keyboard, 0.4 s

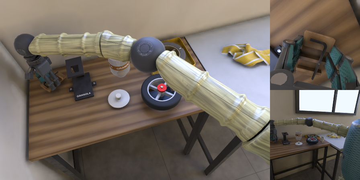R -449 767 588, -1 100 -2, -82 1 57, 59. Camera 1612, -5 82 56, 100 6 0

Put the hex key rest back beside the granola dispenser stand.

> a5 f20 w16 q8 x10
